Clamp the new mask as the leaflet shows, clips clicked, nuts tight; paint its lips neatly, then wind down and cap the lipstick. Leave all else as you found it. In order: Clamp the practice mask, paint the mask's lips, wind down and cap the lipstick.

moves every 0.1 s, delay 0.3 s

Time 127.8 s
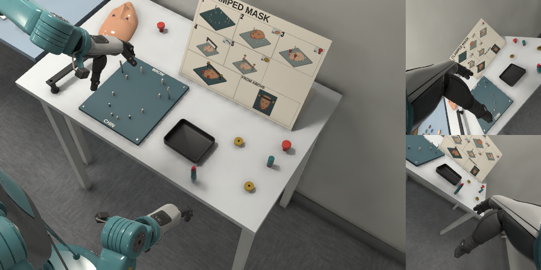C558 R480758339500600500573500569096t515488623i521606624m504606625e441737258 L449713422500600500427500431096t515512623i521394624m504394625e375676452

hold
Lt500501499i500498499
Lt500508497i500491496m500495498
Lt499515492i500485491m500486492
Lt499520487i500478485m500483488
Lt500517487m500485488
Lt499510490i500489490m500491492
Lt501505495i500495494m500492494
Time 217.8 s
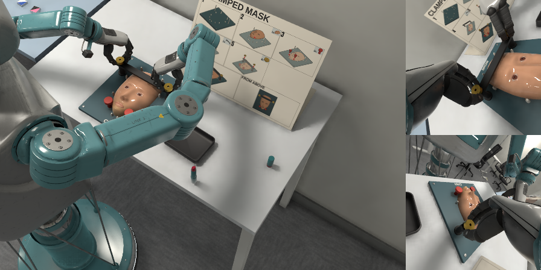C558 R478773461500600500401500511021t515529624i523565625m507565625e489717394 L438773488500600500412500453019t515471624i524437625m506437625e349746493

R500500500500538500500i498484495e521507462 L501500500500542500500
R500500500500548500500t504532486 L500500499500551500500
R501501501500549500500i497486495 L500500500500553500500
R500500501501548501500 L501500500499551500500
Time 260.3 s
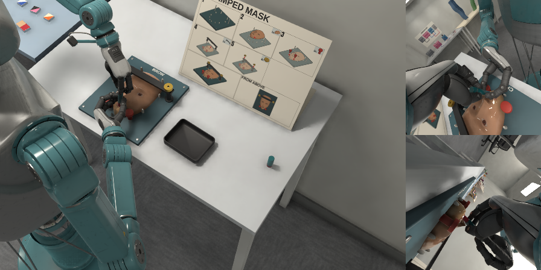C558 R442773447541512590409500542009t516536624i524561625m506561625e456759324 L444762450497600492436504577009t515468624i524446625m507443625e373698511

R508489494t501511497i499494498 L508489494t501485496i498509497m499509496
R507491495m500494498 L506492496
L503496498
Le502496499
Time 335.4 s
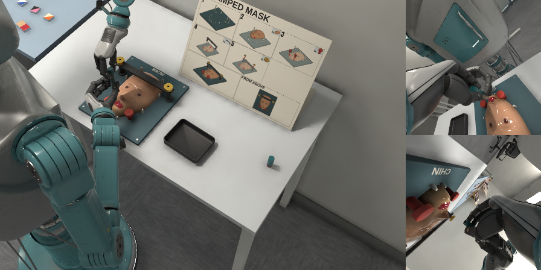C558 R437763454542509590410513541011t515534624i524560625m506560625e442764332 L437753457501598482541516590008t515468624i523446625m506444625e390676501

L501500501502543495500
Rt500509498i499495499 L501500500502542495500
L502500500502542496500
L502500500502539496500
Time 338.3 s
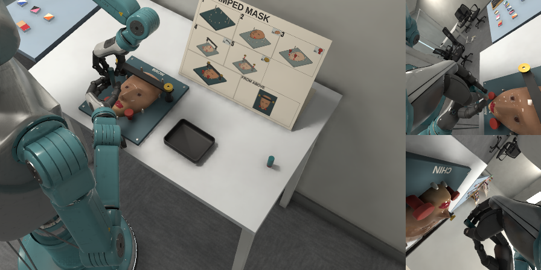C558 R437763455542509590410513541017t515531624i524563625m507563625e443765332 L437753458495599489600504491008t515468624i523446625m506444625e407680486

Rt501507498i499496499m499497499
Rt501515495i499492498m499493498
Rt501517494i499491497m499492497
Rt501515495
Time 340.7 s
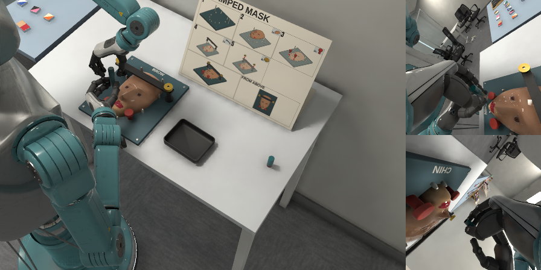C558 R437763455542509590410513541009t515535623i524559625m506560624e443765332 L437753458495599489600504491031t515476624i524430625m506430626e407679486

L500484502
L500493501
hold
hold
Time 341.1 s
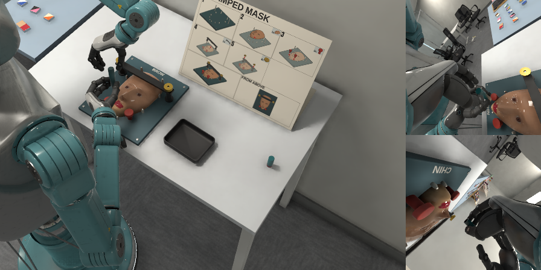C558 R437762455542509590410513541009t515535623i524559625m506560624e443765332 L438745459495599489600504491031t515476624i524430625m506430626e405675487

L500500500
R503498497496501504500 L500496500
R509495491490502512500 L500489500
R515493486484504520500 L500487500
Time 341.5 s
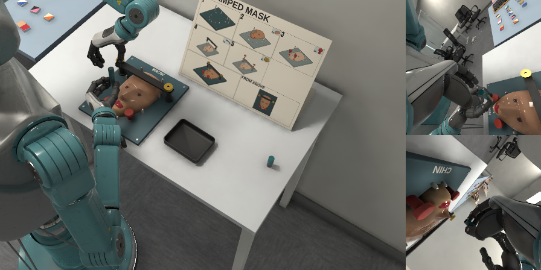C558 R437763455542509590410513541009t515535623i524559625m506560624e443765332 L438744459495599489600504491031t515476624i524430625m506430626e405675487

R519493482480505525500e499502509
R521494479478507528500e503502512
R521496478478508529500e508501512
R522499477479509529500e511500510
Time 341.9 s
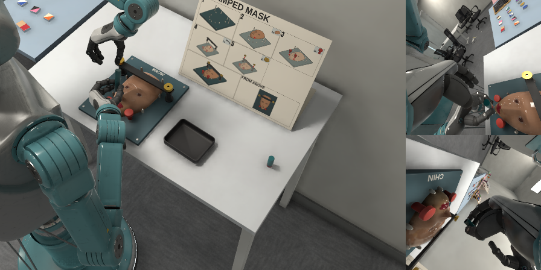C558 R442761450541533585410501544009t515535623i524559625m506560624e442765332 L438740459495599489600504491031t515476624i524430625m506430626e405673487

R521501475480510529500e512499507
R521501475481512530500e513499504
R521501474481513530500e512498502
R522502474482513530500e511497499
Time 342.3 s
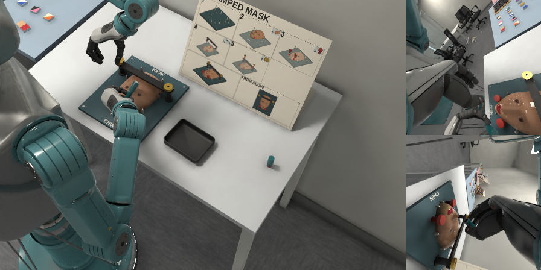C558 R450762439527571564420480557009t515535623i524559625m506560624e445765337 L438740459495599489600504491031t515476624i524430625m506430626e405673487

R522502474484514530500e508497496
R522502474485515530500
R522502474486515530500
R523503475487515531500
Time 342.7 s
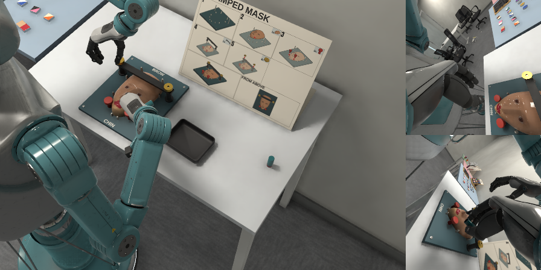C558 R458763427500592540445467576009t515535623i524559625m506560624e450765337 L438740459495599489600504491031t515476624i524430625m506430626e405673487

R524504475488516531500
R525504475490516531500e498498491
R526504475492516531500e496499492
R527506475494517531500e497499492
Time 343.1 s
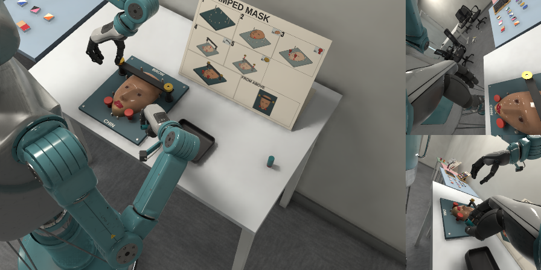C558 R467764414460588525485467593009t515535623i524559625m506560624e452763332 L438740459495599489600504491031t515476624i524430625m506430626e405673487

R529508475495517531500e498498492
R531509474497516532500e499498493
R533512473498516532500e500498495
R533517473501515531500t501514495i498492497
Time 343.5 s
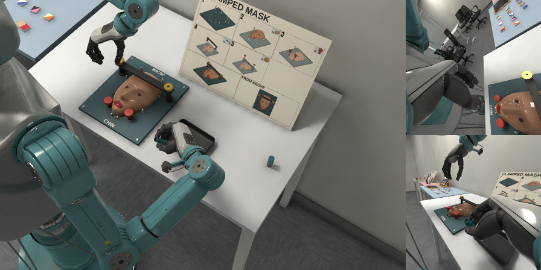C558 R476765405434568530517475595009t515535623i524559625m506560624e451762330 L438740459495599489600504491031t515476624i524430625m506430626e405673487

R533521474504514529500
R528521477504512524500
R520518483503508517500
R512516490502505510500
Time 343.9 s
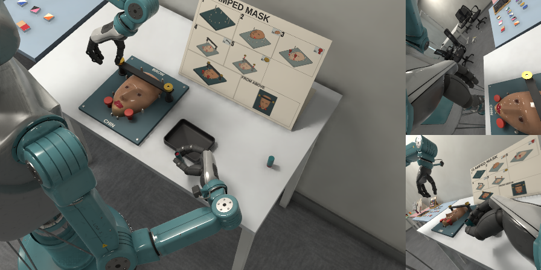C558 R491771393418527550550492586009t515535623i523559625m506560624e452762328 L438740459495599489600504491031t515476624i524430625m506430626e405673487

R505514496
R502511499
R501507500
R500504500
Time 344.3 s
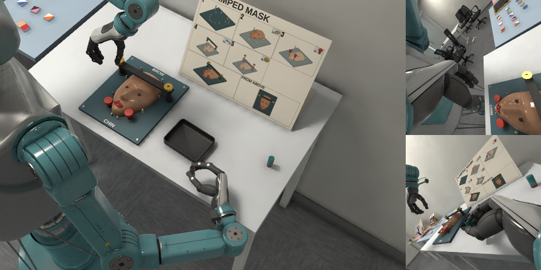C558 R497776388419511558558498582009t515535623i523559625m506560624e454761329 L438740459495599489600504491031t515476624i524430625m506430626e405673487

hold
hold
hold
hold
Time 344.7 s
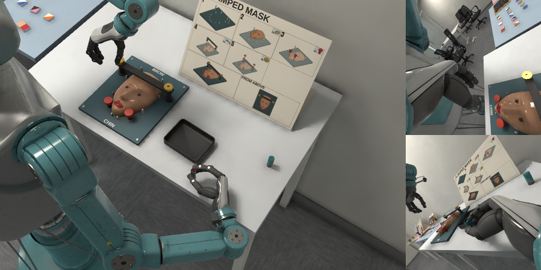C558 R497779388419511557558498582009t515535623i523559625m506560624e455761330 L438740459495599489600504491031t515476624i524430625m506430626e405673487

Rt500510497i499494499m500495498
Rt500504499i500498499m500498499
Rt500499500i500501500m500501500
Rt500499500
Rt500499500i500502500m500502500
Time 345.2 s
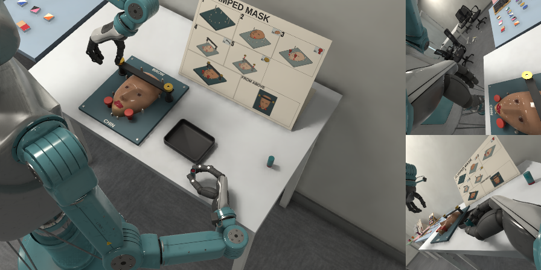C558 R497779388419511557558498582010t515535623i523560625m506560624e455761330 L438740459495599489600504491031t515476624i524430625m506430626e405673487

Rt500498500i500502500m500503500
Rt500494500i500506500m500506500
Rt500491500i500508500m500508500
Rm500507501
hold
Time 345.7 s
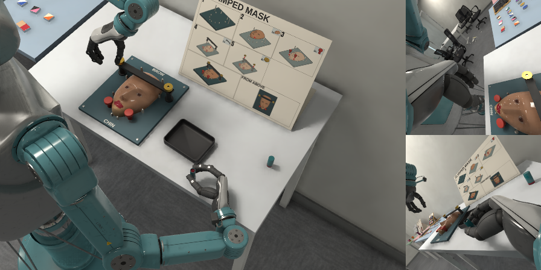C558 R497779388419511557558498582014t515533624i523562625m506562624e455761330 L438740459495599489600504491031t515476624i524430625m506430626e405673487

Rt500497501i500502501
hold
hold
Rt501500500
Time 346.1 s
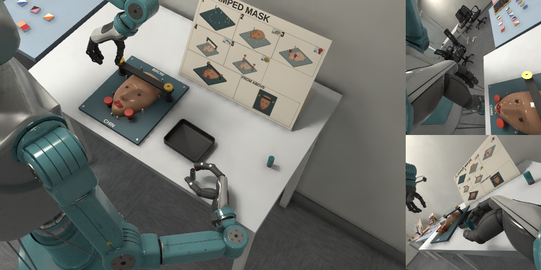C558 R497779388419511557558498582032t514523624i523570625m506571625e455761330 L438740459495599489600504491031t515476624i524430625m506430626e405673487

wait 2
R508496495
R516491490t500499500i500501500m501501500
R523489491497499497500
R527490497492498492500
R535491507485496483500m500501500
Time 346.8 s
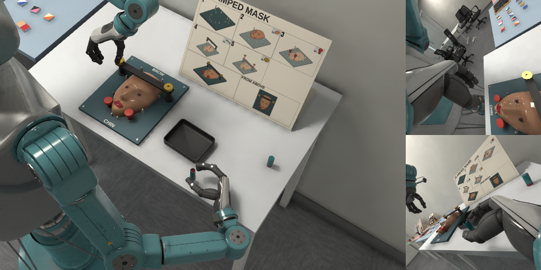C558 R499778386419511557558498582033t515523625i523571626m506571625e456761329 L438740459495599489600504491031t515476624i524430625m506430626e405673487

R542492515479495475500
R546493519477495470500
R546493520477496467500
R545493520478498465500
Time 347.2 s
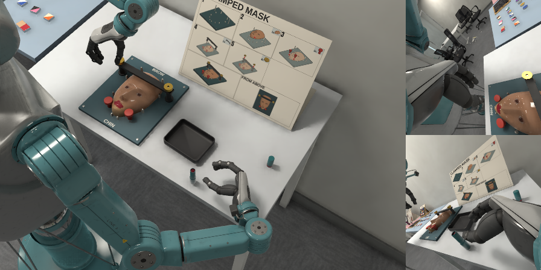C558 R513775387420534550554502584035t515522625i523572626m507572625e467755329 L438740459495599490600504491031t515476624i524430625m506430626e405673487

R544494520479499464500
R542495520480500463500
R540495519482500463500
R533497517485500468500
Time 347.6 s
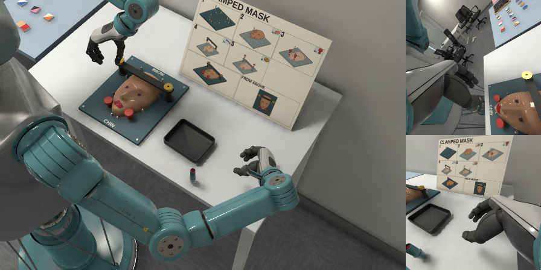C558 R533774394446580527551506586035t515522625i523572626m507572625e482745332 L438740459495599490600504491031t515476624i524430625m506430626e405673487

R525498513489500475500
R513499508494500485500
hold
hold
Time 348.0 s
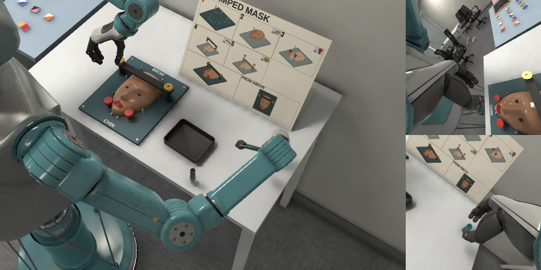C558 R551773400491600503553502585035t515522625i523572626m507572625e488740336 L438740459495599490600504491031t515476624i524430625m506430626e405673487

hold
hold
hold
R500509501
R501518501
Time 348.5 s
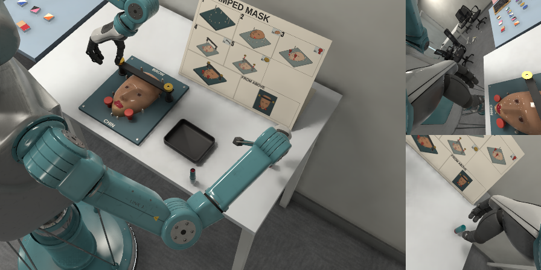C558 R553773401500600500553500585035t515522625i523572626m507572625e488740337 L438740459495599489600504491031t515476624i524430625m506430626e405673487

R501521501
R500520501t500503500i500497500m500497500
R500519500t500504499i500497499m500498499
R500517500t501510498i500494499m500496499
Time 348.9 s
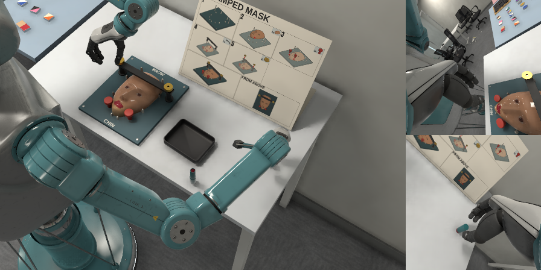C558 R553778402500600500553500585035t515522625i523572626m507572625e487742338 L438740459495599489600504491031t515476624i524430625m506430626e405673487

R500510500t500501500i500498500m500499500
R500504500t500505500i500497500m500498500
Rt499496501i500502500m500500501
Rt500500501i500498500m500498500
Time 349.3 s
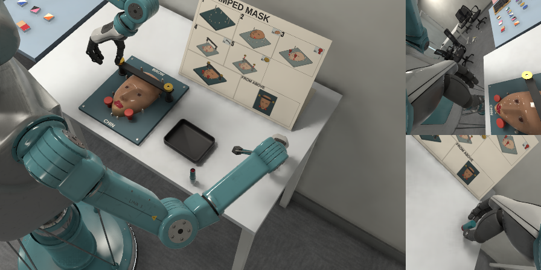C558 R553785402500600500553500585025t516528623i523567625m507569624e485743338 L438740459495599489600504491031t515476624i524430625m506430626e405673487

Rt500503500i500496500m500496500
Ri500496500m500495500
Rt500505500i500495500m500496500
Rt500504500i500496500m500496500
Rt500503500i500496500m500495500
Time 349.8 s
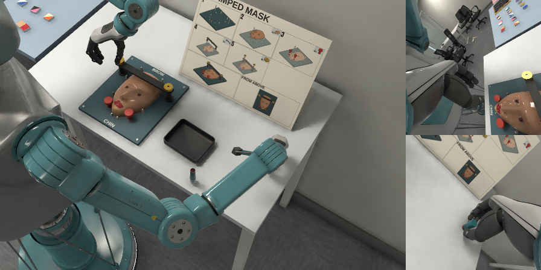C558 R553785402500600500553500585021t515529624i523564625m507566625e485744339 L438740459495599489600504491031t515476624i524430625m506430626e405673487

Rt500504500i500495500
Rt500499500i501500500m500495500
Rt500505498i500498499m500498499
Rt501516494i499493497m499494497
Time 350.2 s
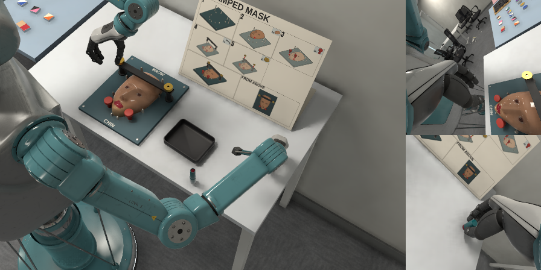C558 R553785402500600500553500585013t515533625i524560626m507561625e485744339 L438740459495599489600504491031t515476624i524430625m506430626e405673487

Rt502526490i498488496m499491495
Rt502519493i498491497m499492496
Rt502517494i498491497
hold
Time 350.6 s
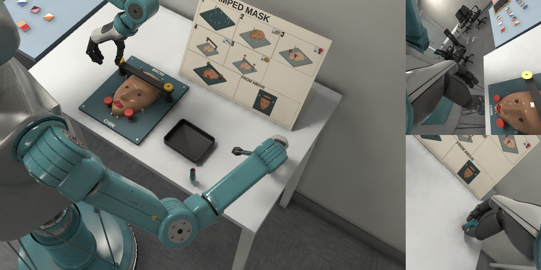C558 R553785402500600500553500585011t515534624i524559625m506559625e485744339 L438740459495599489600504491031t515476624i524430625m506430626e405673487

Rt502517494i498490496m500491496
Rt502518493
hold
R499498500t502520492i497490496
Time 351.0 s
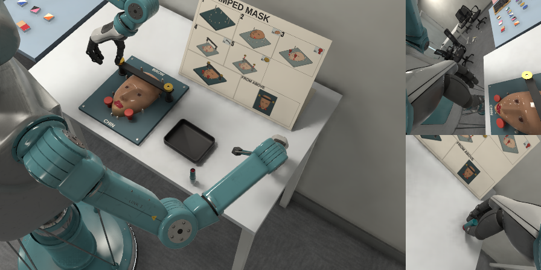C558 R553785402500600500553500585009t515535624i524559625m506559625e485744339 L438740459495599489600504491031t515476624i524430625m506430626e405673487

R498489499501499500500i497489496m500490495
R496478498502496500500
R488468495506488502500t503521492
R479463490510481504500
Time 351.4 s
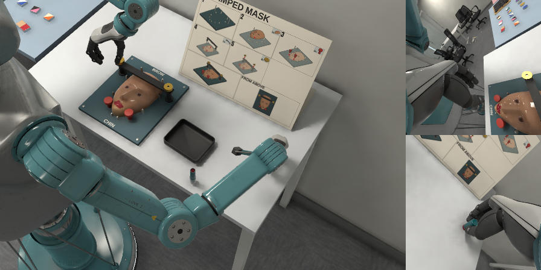C558 R553785402500600500553500585009t515535623i524559625m506559625e485744338 L438740459495599489600504491031t515476624i524430625m506430626e405673487

R469464486513477504500t503524490i498487495m499488494
R462469484514476504500t503525489i498486494e490501477
R456478482516474502500i498486495e483508478
R452488480518473500500e477512479
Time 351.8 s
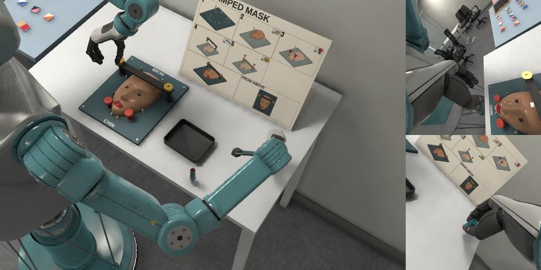C558 R548773400497600508539494592009t515535624i523559625m507559625e486741333 L438740459495599489600504491031t515476624i524430625m506430626e405673487

R450496479518474499500e473514482
R450499479517475498500
R450501480517476499500
R452502482516477499500
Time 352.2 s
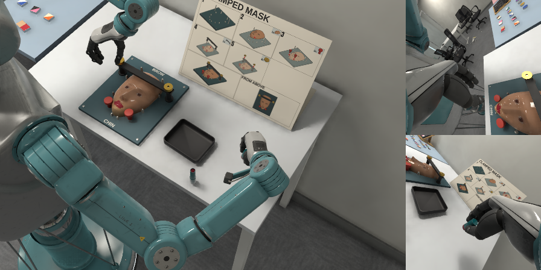C558 R527762392488595530499470595008t515536623i525559625m506559625e476745321 L438740459495599489600504491031t515476624i524430625m506430626e405673487

R460502485513481499500
R471501488510486500500
R484500493506492500500
hold
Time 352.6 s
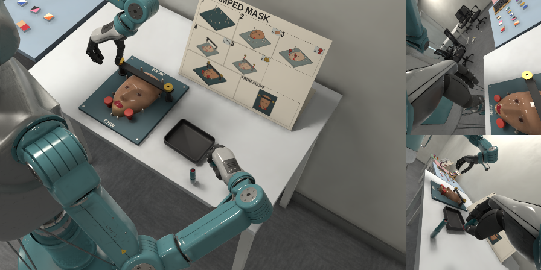C558 R507762385478586546468449580008t515536623i525559625m506559625e465750317 L438740459495599489600504491031t515476624i524430625m506430626e405673487

R499501500500499501500
hold
R500501500
R498508501
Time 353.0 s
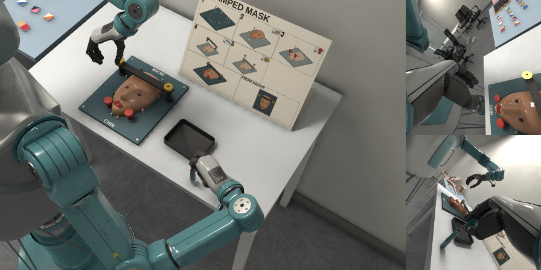C558 R501762383474583550461444573008t515536623i525559625m506559625e463751316 L438740459495599489600504491031t515476624i524430625m506430626e405673487

R496515502
R497514502
R499509501499499501500
R500506500
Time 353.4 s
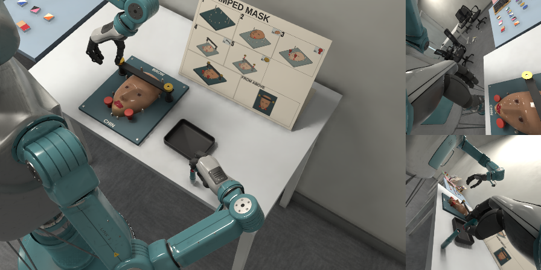C558 R500764383474583550461444573008t515536623i525559625m506559625e463751316 L438740459495599489600504491031t515476624i524430625m506430626e405673487

R500504501
R499502502t503523490i496486494
R499500503
R499500503
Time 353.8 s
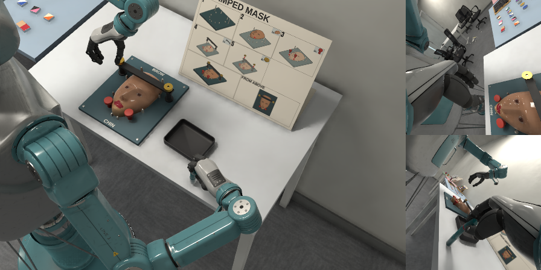C558 R499768383472583549461444573008t515536623i525559625m506559625e462752317 L438740459495599489600504491031t515476624i524430625m506430626e405673487

R498500503499500499500
R497498504494500496500
R496497506488500493500
R496497507484500491500
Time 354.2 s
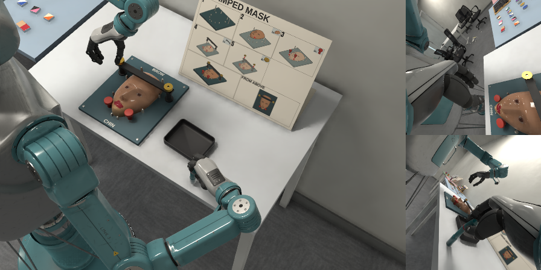C558 R499769384472583548461444573008t515536623i523559625m506559625e462753318 L438740459495599489600504491031t515476624i524430625m506430626e405673487

R496498507483500491500
R497499507483500490500
R497499507483500490500
R496500507483500491500
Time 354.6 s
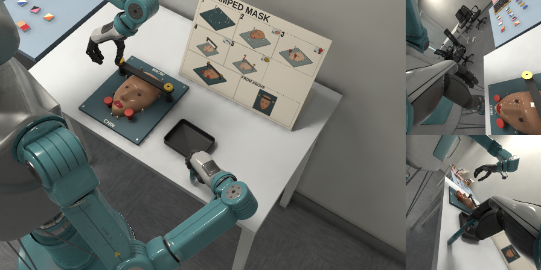C558 R498768386480591535456460580008t515536623i523559625m506559625e463751316 L438740459495599489600504491031t515476624i524430625m506430626e405673487

R497500506484500491500
R498502503489500494500
R499503501495500497500
R500505499
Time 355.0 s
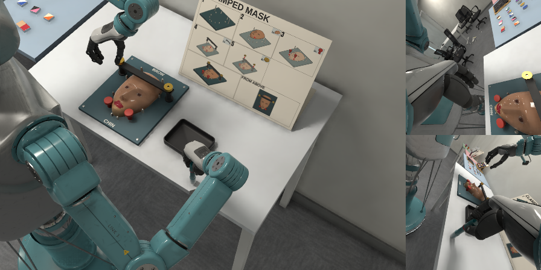C558 R497768388493599510452488587008t515536623i523559625m506559625e470746315 L438740459495599490600504491031t515476624i524430625m506430626e405673487

R501505498
hold
R500501500
hold
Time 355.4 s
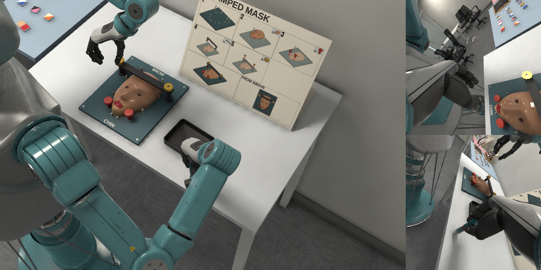C558 R497770388500600499452500588008t515536623i523559625m506559625e472744315 L438740459495599489600504491031t515476624i524430625m506430626e405673487

hold
R500506500t502523491
R500512500
R500515500
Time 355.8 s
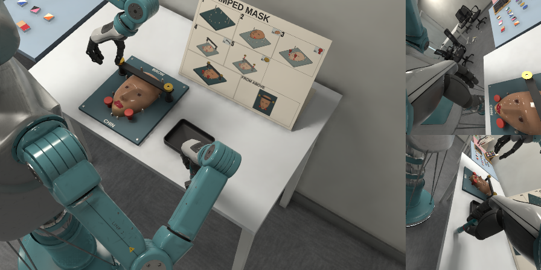C558 R497771388499600500452500588008t515536623i523559625m506559625e472744315 L438740459495599489600504491031t515476624i524430625m506430626e405673487

R500515500
R500514500
R500516499
R501511500
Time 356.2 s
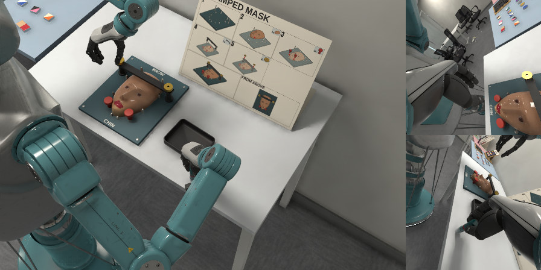C558 R497775388499600500452500588008t515535624i523558625m506559625e471745315 L438740459495599489600504491031t515476624i524430625m506430626e405673487

R500511499
R500512499t504526489i498488496
R500512499
hold
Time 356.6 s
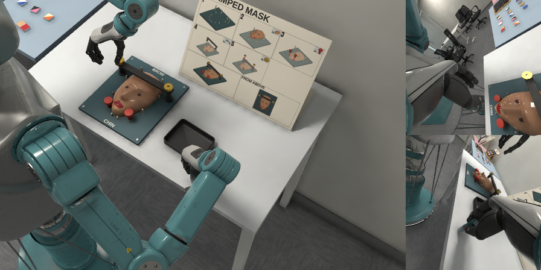C558 R497778388500600500452499588008t515535624i523558625m506558624e469746315 L437740459495599489600504491031t515476624i524430625m506430626e405673487

R500510499
hold
hold
R500506499
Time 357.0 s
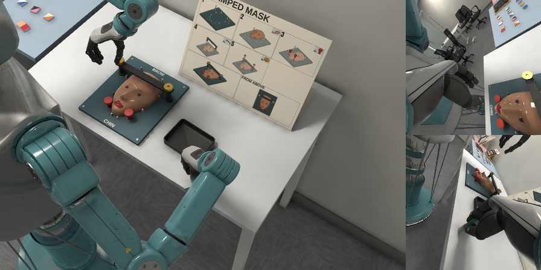C558 R497779388500600501452499588008t515535624i524558625m506558623e469746315 L437740459495599489600504491031t515476624i524430625m506430626e405673487

R500502499
R500498499
R500496499
R500496500e500501502
hold
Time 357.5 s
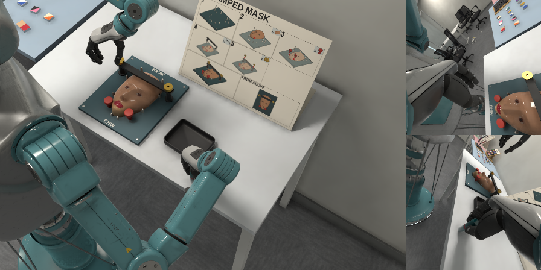C558 R497779388500600500452500588008t515535624i524558625m506558624e469746315 L438740459495599489600504491031t515476624i524430625m506430626e405673487

R500499500
hold
hold
hold
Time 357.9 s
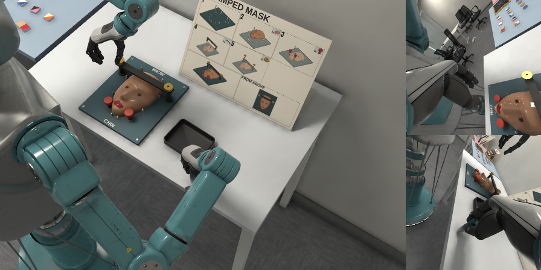C558 R497778388499600500452500588008t515535624i524559625m506559624e469746315 L438740459495599489600504491031t515476624i524430625m506430626e405673487

R500497500
R500494500
hold
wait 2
R500502500
